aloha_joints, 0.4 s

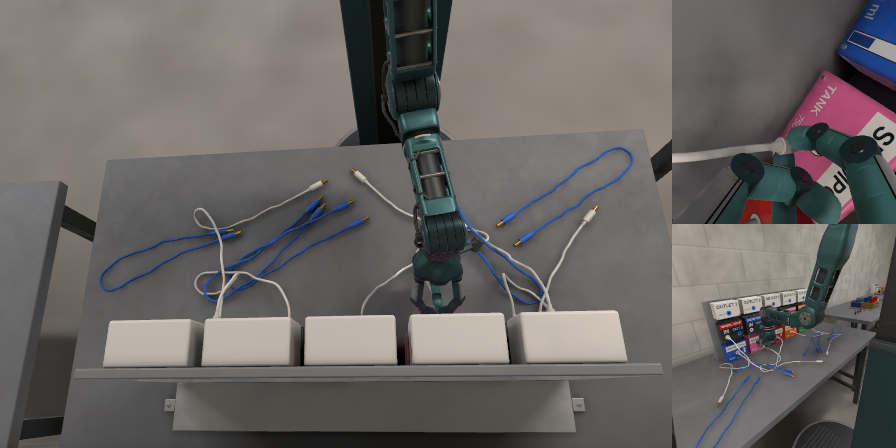R joints -7 12 83 1 -98 8, 531 42 817, 60 -1 -80, 80 -2 60, 21, tips 0 29 106, 11 6 152, -12 7 152. Torso joints 745. Base. Camera 685 -52 1799, -33 -10 -94, 2 99 -11
[-0.116, 0.214, 1.450, 0.010, -1.713, 0.135, 0.14, 0.000, 0.029, 0.106, 0.011, 0.006, 0.152, -0.012, 0.007, 0.152, 0.745, 0.000, 0.000, 0.000]

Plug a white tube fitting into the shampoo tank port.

[-0.129, 0.198, 1.454, 0.002, -1.655, 0.174, 0.12, 0.000, 0.029, 0.106, -0.010, -0.006, 0.137, 0.009, -0.005, 0.139, 0.745, 0.000, 0.000, 0.000]
